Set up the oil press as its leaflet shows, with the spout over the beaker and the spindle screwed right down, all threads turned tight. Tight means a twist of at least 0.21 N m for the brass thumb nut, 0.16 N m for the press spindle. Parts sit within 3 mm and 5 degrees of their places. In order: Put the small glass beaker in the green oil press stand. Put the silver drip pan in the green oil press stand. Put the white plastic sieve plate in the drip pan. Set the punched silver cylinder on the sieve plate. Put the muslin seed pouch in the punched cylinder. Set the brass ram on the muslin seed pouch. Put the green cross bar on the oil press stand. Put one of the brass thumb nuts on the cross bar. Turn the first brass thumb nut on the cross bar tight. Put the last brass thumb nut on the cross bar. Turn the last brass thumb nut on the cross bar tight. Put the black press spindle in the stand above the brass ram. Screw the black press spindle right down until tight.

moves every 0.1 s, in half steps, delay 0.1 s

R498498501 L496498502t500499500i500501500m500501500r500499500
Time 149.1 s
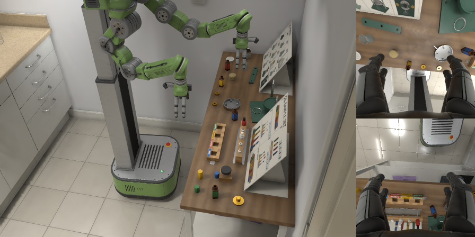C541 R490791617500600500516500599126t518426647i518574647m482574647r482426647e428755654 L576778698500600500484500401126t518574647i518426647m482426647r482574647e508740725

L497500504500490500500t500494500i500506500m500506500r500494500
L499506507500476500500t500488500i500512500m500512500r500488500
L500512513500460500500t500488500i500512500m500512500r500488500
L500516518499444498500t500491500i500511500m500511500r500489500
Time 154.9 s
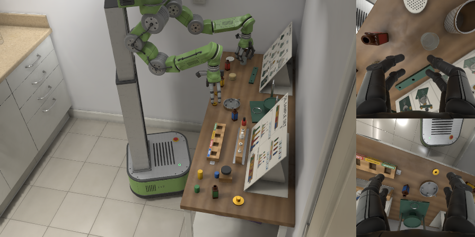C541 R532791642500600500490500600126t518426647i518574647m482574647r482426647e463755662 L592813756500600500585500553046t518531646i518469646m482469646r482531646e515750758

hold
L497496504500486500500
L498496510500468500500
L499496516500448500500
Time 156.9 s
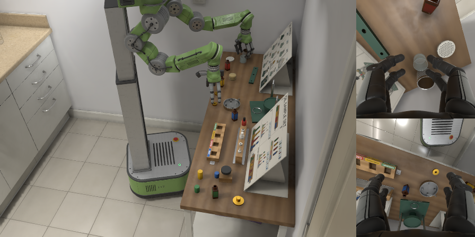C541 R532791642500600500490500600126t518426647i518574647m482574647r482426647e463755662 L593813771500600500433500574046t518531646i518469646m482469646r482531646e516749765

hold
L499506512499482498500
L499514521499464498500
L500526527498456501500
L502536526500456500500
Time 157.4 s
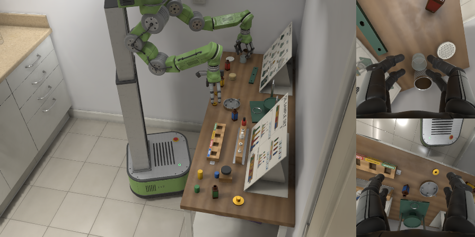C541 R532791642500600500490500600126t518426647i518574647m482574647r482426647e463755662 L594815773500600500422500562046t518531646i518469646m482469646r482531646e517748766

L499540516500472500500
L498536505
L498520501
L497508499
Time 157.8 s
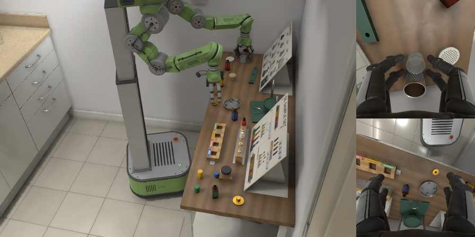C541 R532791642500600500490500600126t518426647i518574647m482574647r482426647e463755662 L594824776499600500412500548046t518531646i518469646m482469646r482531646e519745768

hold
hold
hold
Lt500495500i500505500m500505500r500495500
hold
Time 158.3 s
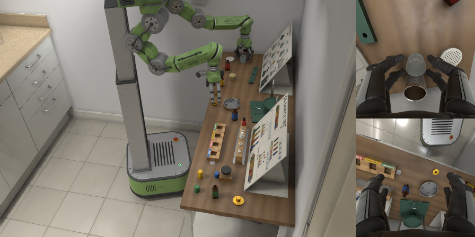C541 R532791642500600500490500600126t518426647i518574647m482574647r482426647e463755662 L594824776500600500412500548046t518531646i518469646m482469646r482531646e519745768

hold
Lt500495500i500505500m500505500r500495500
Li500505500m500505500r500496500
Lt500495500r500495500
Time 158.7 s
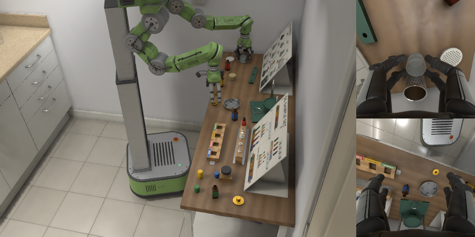C541 R532791642500600500490500600126t518426647i518574647m482574647r482426647e463755662 L594824776500600500412500548032t518524646i518476646m482476646r482524646e519745768

Lt500495500i500505500m500505500r500496500
Li500504500m500504500r500496500
Lt500495500i500504500m500504500r500496500
Lt500501500i500499500m500499500r500499500
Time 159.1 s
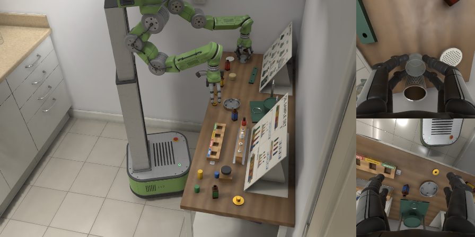C541 R532791642500600500490500600126t518426647i518574647m482574647r482426647e463755662 L594824776500600500412500548024t518519647i518479647m482479647r482521647e519745768

Lt500496498i500506498m500506498r500495498
Lt500493497i500512496m500512496r500489496
Lt500491497i500514496m500514496r500488496
Lt500493498i500510497m500510497r500491497
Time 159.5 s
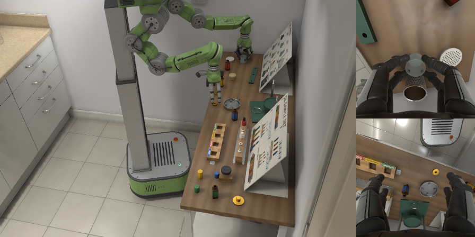C541 R532791642500600500490500600126t518426647i518574647m482574647r482426647e463755662 L594824776500600500412500548021t519519646i518481646m482481646r482520646e519745768

L498494501m500508497
L496476500
L495456498
L490434489500506500500m500509497r500490497
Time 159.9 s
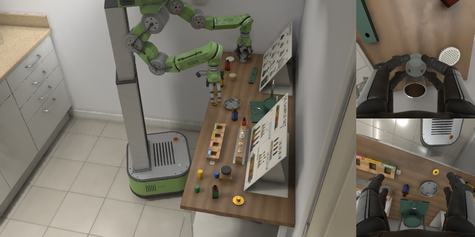C541 R532791642500600500490500600126t518426647i518574647m482574647r482426647e463755662 L594820776500600500412500548022t519519646i518481646m482481646r482520646e517747767

L484416477500518500500t500492497i500511496m500511496r500488496
L470416453500538500500t500491497i500513496m500512496r500487496
L458424429501552502500i500513495m500513496r500486495
L453432423501558502500
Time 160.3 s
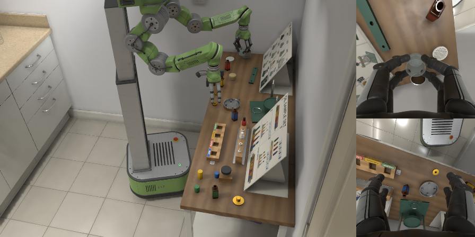C541 R532791642500600500490500600126t518426647i518574647m482574647r482426647e463755662 L588803767501600500427501568021t519518646i518481646m482482646r482519646e512753763

L456438426501556502500
L464452442499544503500t499491497
L474466457499532503500
L486482476499518503500
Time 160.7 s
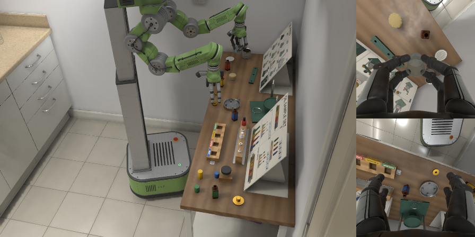C541 R532791641500600500490500600126t518426647i518574647m482574647r482426647e463755662 L581792754501600500453501588021t519518646i518481646m482482646r482519646e507755758

hold
Lt499493498i500511497m500510497r500489497
Lt499494498i500509497m500507497r500491497
hold
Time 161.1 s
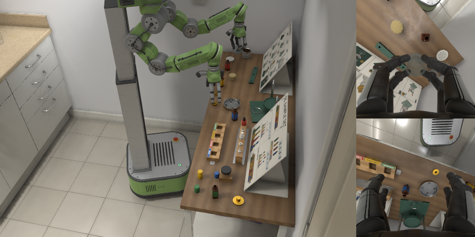C541 R532791642500600500490500600126t518426647i518574647m482574647r482426647e463755662 L581792753500600500455501589021t519518646i518481646m482482646r482519646e508755757

B502497492
B504491479
B507484465
B509479452
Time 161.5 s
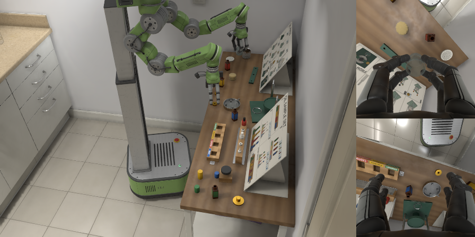C541 R529791632500600499498501600126t518426647i518574647m482574647r482426647e462755657 L586792739500600499462501592021t519518646i518481646m482481646r482519646e512755750

B511474441
B512470433
B512468429
R496498500 B512468427
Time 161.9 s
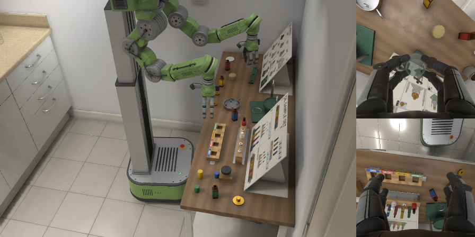C541 R520791605500600500515500599126t518426647i518574647m482574647r482426647e457755642 L595792701500600499479500598021t519518646i518481646m482481646r482519646e525755723

B512468428
B511470432
B510474441
B509479451
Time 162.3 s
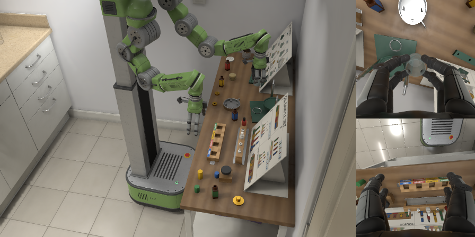C541 R501791576500600501537500593126t518426647i518574647m482574647r482426647e449755627 L594792653500600500501500600021t519518646i518481646m482481646r482519646e531755693

B507484464
B504491478
hold
hold
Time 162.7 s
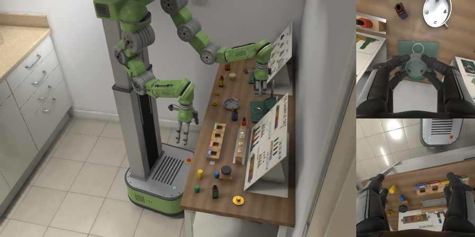C541 R495791569500600501542500591126t518426647i518574647m482574647r482426647e445754623 L593792641500600500506500600021t519518646i518481646m482481646r482519646e532755682

hold
hold
hold
hold
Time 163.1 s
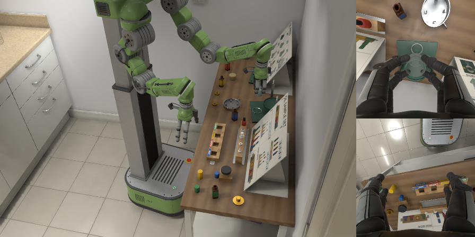C541 R496791571500600500542500591126t518426647i518574647m482574647r482426647e446755623 L593792643500600499506501600021t519518646i518481646m482481646r482519646e532755682

hold
hold
hold
L498522510
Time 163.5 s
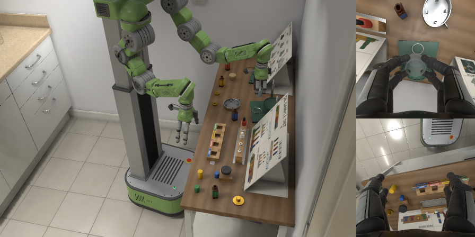C541 R496791570500600500542500591126t518426647i518574647m482574647r482426647e446755623 L593792642500600499506501600021t519518646i518481646m482481646r482519646e532755682

L498552514
L499582512
L499598507t499493497i501511496m501509498r501490497
L498592505t500492497i501513496m501511497r501488496
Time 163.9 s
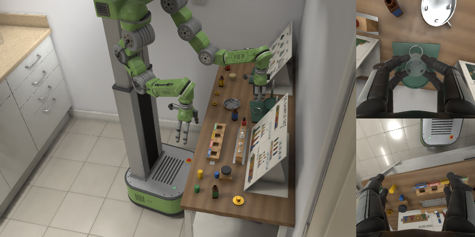C541 R496791570500600500542500591126t518426647i518574647m482574647r482426647e446755623 L593811644499600500506500600021t519518646i518481646m482481646r482519646e530759685

L497570504t500491497i501514495m501512497r501487496
L499538503i501514495m501513496r501487496
L499512503i501514495m501512496r501487496
L498500501t499493498i501512496m501510497r501489497
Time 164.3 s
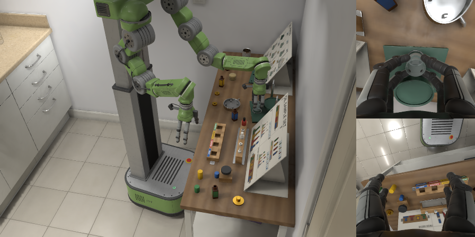C541 R496791570500600500542500591126t518426647i518574647m482574647r482426647e446755623 L593818645500600500506500600021t519518646i518481646m482482646r482519646e528760686

L496500502t499494498i501509497m501507498r501492497
Li501509497m501507498r501491497
Li501509497m501507498r501491497
Li501509497m501508498r501491497
hold
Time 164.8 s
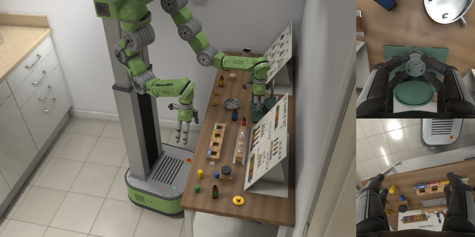C541 R496791570500600500542500591126t518426647i518574647m482574647r482426647e446755623 L593818645500600499506501600021t519518646i518481646m482481647r482519646e528761686

hold
L501500502
L501502502
L501504502t499494498i501510497m501508497r501491497
L501506502
L501506502
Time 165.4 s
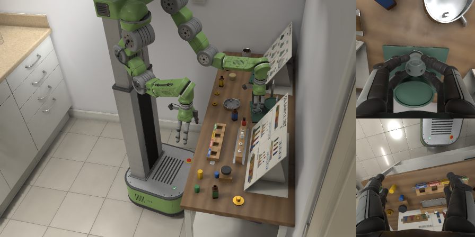C541 R496791570500600500542500591126t518426647i518574647m482574647r482426647e446755623 L594819645500600500506500600021t519518646i518481646m482481646r482519646e528760686

L499506503500498500500
L499508503
L498508501
L498504501
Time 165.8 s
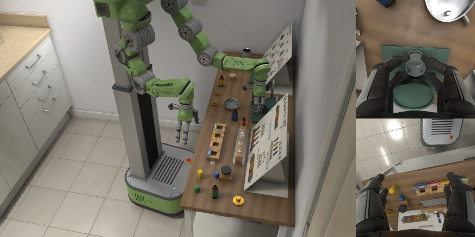C541 R496791570500600500542500591126t518426647i518574647m482574647r482426647e446755623 L594821645500600500505500600021t519518646i518481646m482481646r482519646e528760686

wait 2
Lt500497499i501505499m501504499r501496499
Lt500501500i500501500m500501500r500499500
Li500499500m500499500r500501500
Lt500502500i500498500m500498500r500502500
Lt500502500i500498500m500498500r500502500
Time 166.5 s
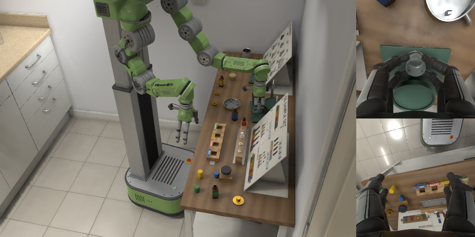C541 R496791570500600500542500591126t518426647i518574647m482574647r482426647e446755623 L594821645500600500505500600026t519520646i518479647m482479646r482521646e528760686

Lt500503500i500497500m500497500r500503500
Lt500509500i500492500m500491500r500508500
Lt500508500i500493500m500492500r500507500
Li500495500m500494500r500505500
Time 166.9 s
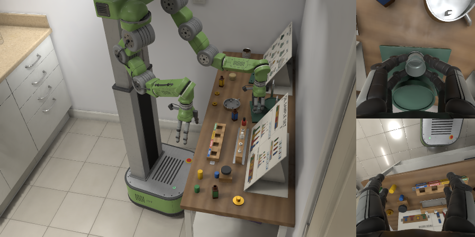C541 R496791570500600500542500591126t518426647i518574647m482574647r482426647e446755623 L594821645500600500505500600040t519528646i518472647m482472647r482528647e528760686

L498496501m500498500
L498484501t500506500i500494500m500494500r500506500
L498468501500502500500t500511500i500488500m500489500r500512500
L496456504500506500500t500516500i500484500m500484500r500516500
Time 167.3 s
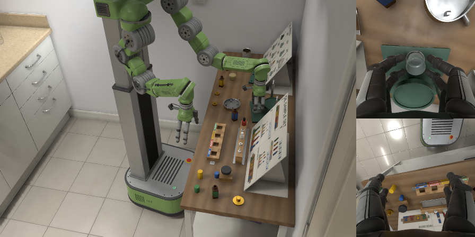C541 R496791570500600500542500591126t518426647i518574647m482574647r482426647e446755623 L594817645500600500506500600056t519537646i518465647m482465647r482535647e528760686

L490450507500512500500t500517500i500482500m500482500r500518500
L482448509500518500500t500518500i500481500m500481500r500519500
L477450512500526500500t500515500i500483500m500483500r500517500
L466468517501540502500
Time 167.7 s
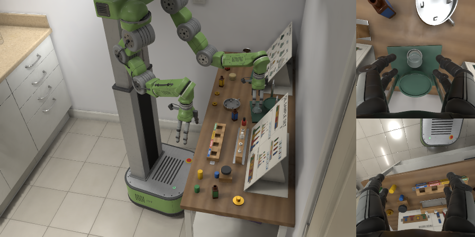C541 R496791570500600500542500591126t518426647i518574647m482574647r482426647e446755623 L590806647501600499523501597098t519557647i518443647m482443647r482557647e526762687

L460488522503552501500
L454498525503558501500
L452500524501558502500
L452500524501558502500
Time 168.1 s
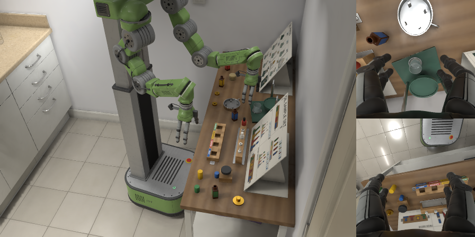C541 R496791570500600500542500591126t518426647i518574647m482574647r482426647e446755623 L582806651501600499556500583104t519560647i518440647m482440647r482560647e519766691

L453502523501558502500
L453506523500558500500
L453510523500556500500
L456522524501554502500
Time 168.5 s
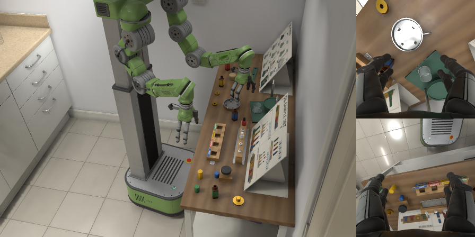C541 R496791570500600500542500591126t518426647i518574647m482574647r482426647e446755623 L572807656501600499586500552104t519560647i518440647m482440647r482560647e510769696

L460534522501552502500
L462540519500548500500
L466538517500542500500
L472530516502534499500
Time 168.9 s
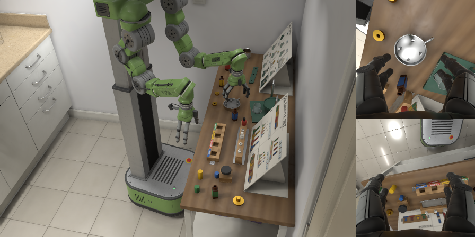C541 R496791570500600500542500591126t518426647i518574647m482574647r482426647e446755622 L564815660500600500598500518104t519560647i518440647m482440647r482560647e502772702

L478524513500526500500
L486514507500514500500
L493508504
hold
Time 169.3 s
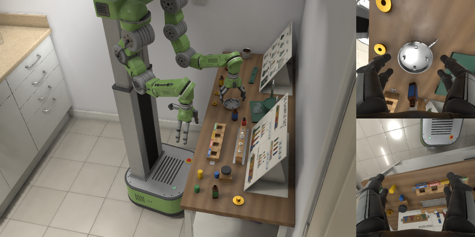C541 R496791570500600500542500591126t518426647i518574647m482574647r482426647e446755622 L561819661500600500600500506104t519560647i518440647m482440647r482560647e499773704

hold
hold
L498518501500502500500
L498538501500504500500
L498546501
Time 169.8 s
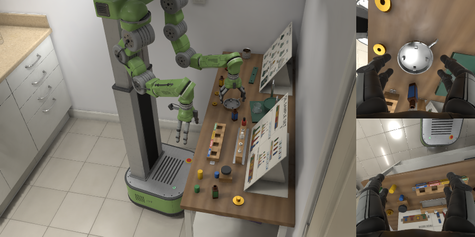C541 R496791570500600500542500591126t518426647i518574647m482574647r482426647e446755622 L561823661500600500600500504104t519560647i518440647m482440647r482560647e498773704

L498540501
L498526501
hold
L498500501
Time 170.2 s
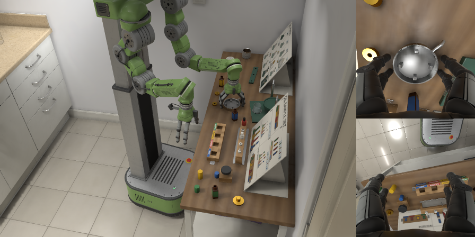C541 R496791570500600500542500591126t518426647i518574647m482574647r482426647e446755622 L561829661500600500600500504104t519560647i518440647m482440647r482560647e498774704

hold
hold
L498500501499502498500t500494500i500504500m500504500r500496500
hold
L499500503500502500500m500504500r500496500
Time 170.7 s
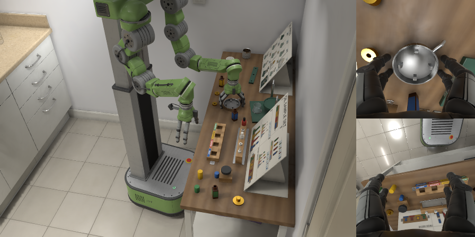C541 R496791570500600500542500591126t518426647i518574647m482574647r482426647e446755622 L561829661500600500600500503097t519555647i518442647m482442647r482558647e497774705

Li500504500m500504500r500496500
L498498501i500504500m500504500r500495500
Li500504500m500504500
Lt500498500i500504500m500504500r500495500
